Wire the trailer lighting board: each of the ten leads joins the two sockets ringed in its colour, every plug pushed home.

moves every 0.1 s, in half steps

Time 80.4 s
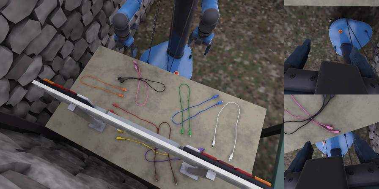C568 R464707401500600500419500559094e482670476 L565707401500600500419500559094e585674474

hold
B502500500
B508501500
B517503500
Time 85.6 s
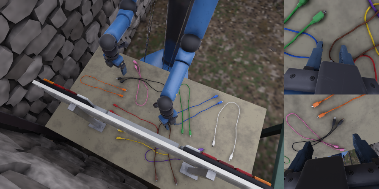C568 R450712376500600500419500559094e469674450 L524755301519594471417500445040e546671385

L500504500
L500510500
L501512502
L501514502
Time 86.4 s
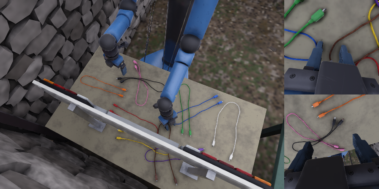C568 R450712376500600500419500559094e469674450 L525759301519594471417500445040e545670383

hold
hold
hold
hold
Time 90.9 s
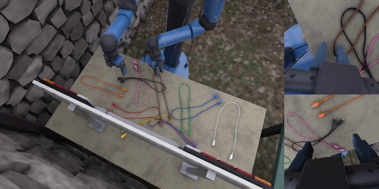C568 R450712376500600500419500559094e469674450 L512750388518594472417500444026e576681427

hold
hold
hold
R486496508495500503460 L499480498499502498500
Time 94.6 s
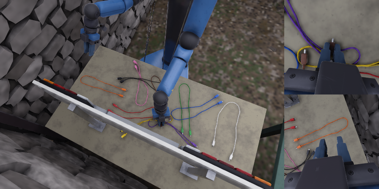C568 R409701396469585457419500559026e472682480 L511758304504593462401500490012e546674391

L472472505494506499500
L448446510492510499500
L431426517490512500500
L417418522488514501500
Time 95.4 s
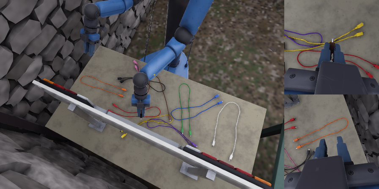C568 R409701396469585457419500559026e472682480 L482733312496586448400500507011e540675399

L398440533486518505500
L397440534486518505500
L396440536486516505500
L397440538486516505500
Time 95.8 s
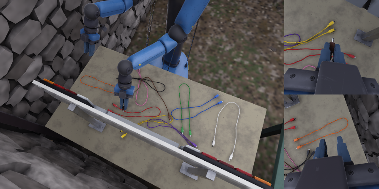C568 R409701396469585457419500559026e472682480 L457718320486579440402498521011e531673401

L397440538485518503500
L397440538483518504500
L397440538485518506500
L400444539485518506500
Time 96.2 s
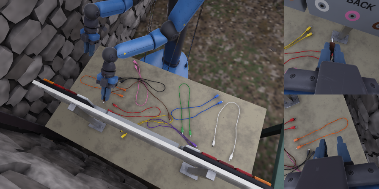C568 R409701396469585457419500559026e472682480 L437706328477572434405498532011e521668402

L407446534483516504500
L430462522485514503500
L455478509488510504500
L480492502494506502500
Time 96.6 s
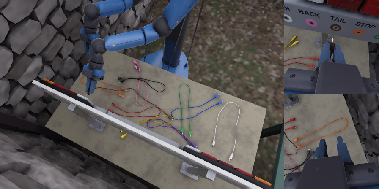C568 R409701396469585457419500559026e472682480 L418696334466562429410500543011e513663404

L496496501
hold
hold
L502498499513500494500
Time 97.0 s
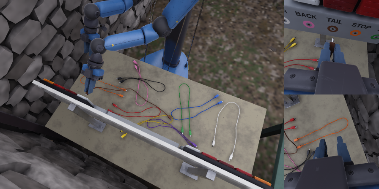C568 R409701396469585457419500559026e472682480 L418696334466562429410500544011e513663404

L503498498526500489500
L503496498531500485500
L503498500531500485500
L503496500531500485500
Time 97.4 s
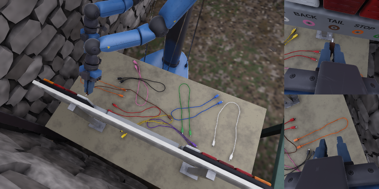C568 R409701396469585457419500559026e472682480 L418696334473578444410500544011e507657398

L503494500528500485500
L499496496518500490500
L495498489
L493498483
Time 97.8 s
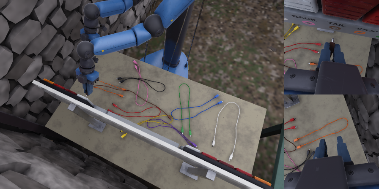C568 R409701396469585457419500559026e472682480 L418695333478587456410500544011e502650393

L492498481
L492498481
L494500485
L494500487
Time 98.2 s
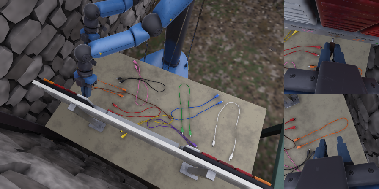C568 R409701396469585457419500559026e472682480 L416695329478587456410500544011e500646391

L492498489
L494498487
L494498487
L493498483497500502500
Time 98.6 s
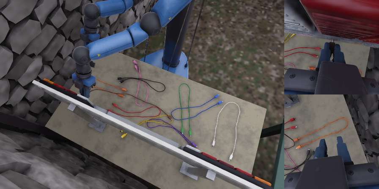C568 R409701396469585457419500559026e472682480 L415695327479587456410500544011e498643389

L492498481
L491498477495500503500
L488498472
L489498474493500505500
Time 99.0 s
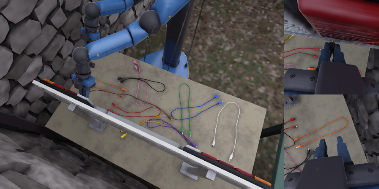C568 R410701397469585457419500559026e472682480 L414695326479587456410500544011e497640388

hold
hold
hold
L489498474
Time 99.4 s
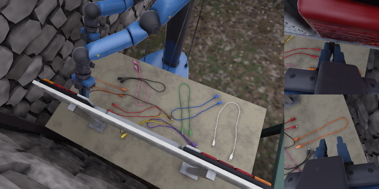C568 R410701397469585457419500559026e472682480 L414695326478587456410500544011e497641388

L488498472
L492500481497500502500
L497500492498500501500
L500500500
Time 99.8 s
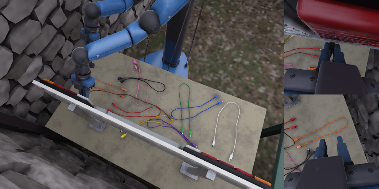C568 R410701396469585457419500559026e472682480 L414695326479588457410500544011e497641388

L501500502
L502500499
L499500496498500501510
L499500496498500501508
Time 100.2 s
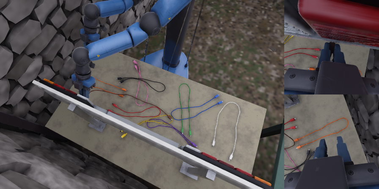C568 R409701396469585457419500559026e472681480 L414695326478587456410500544011e498642388

hold
hold
hold
hold
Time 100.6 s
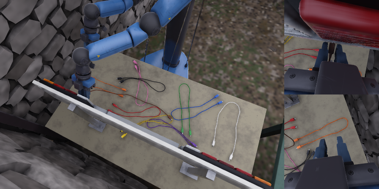C568 R409701396469585457419500559026e472682480 L414695325478587456410500544019e498642389

L501496502
L503486508
L506474513500500500507
L523466518500502500500
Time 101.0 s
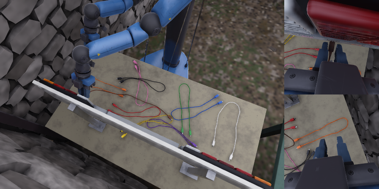C568 R409701396469585457419500559026e472682480 L415692327478587456410500544019e499644389

L544468525501504502500
L574480519501506502500
L601492507500506500500
L614500503500506500500
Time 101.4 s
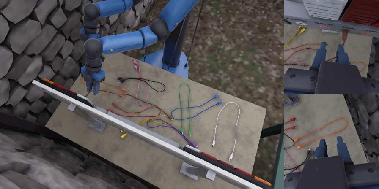C568 R409701396469585457419500559026e472682480 L430688330475587457412499548026e511659393

L618504500498508501500
L618504500498508501500
L618504500499506498500
L618504500499506498500
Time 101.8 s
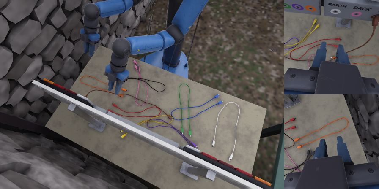C568 R409701396469585457419500559026e472682480 L455688331472586457415499553026e530671398

L618506500498506501500
L619504502497506500500
L617504503499506498500
L613502504499504498500
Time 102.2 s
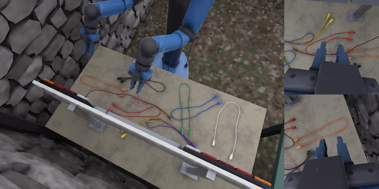C568 R409701396469585457419500559026e472682480 L481689331469585458418499557026e547678406

L604502502497504500500
L577502502
L548502503
L523502501499500498500
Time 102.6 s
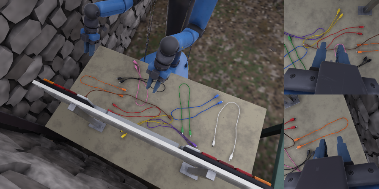C568 R410701396469585457419500559026e472682480 L498689332468585457419499559026e556681412

hold
hold
hold
B501500500
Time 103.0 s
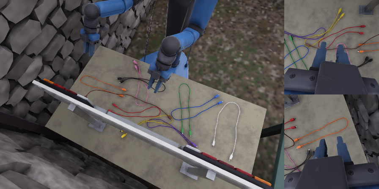C568 R409701396469585457419500559026e472682480 L499689332469585457419500559026e557681413

B505501500
B513503500
B521504500
B527505500
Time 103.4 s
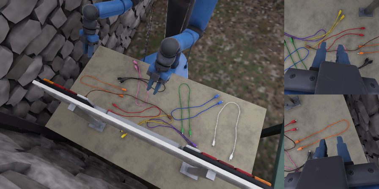C568 R408701392469585457419500559026e470682476 L497689328469584457419500559026e555681408

B527505500
L498502497 B523504500
B515503500
hold
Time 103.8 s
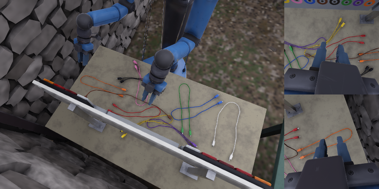C568 R402702381469585458419500559026e465682466 L491690317469585457419500559026e550681399

hold
hold
hold
hold
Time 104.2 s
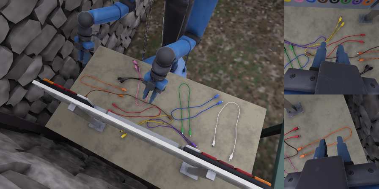C568 R403701383469585457419500559026e466682467 L493689319469585457419500559026e550681399

hold
hold
hold
hold
